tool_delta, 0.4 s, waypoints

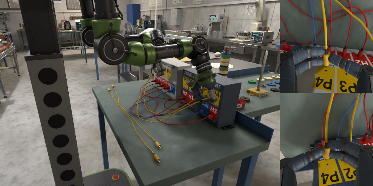R 270 346 749, 9 98 19, -42 -14 90, 6, tips 0 -12 128, 12 11 130, -12 11 130. L 114 342 1124, 20 98 -7, -32 14 94, 6, tips 0 12 128, 12 -11 130, -12 -11 131. Base. Camera 1280, 0 37 93, 100 1 0

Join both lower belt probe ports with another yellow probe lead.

R497501502499500495494t500505497i500496498m500494497 L493500506501500502494t500495498i500505497m500505497 B499500500
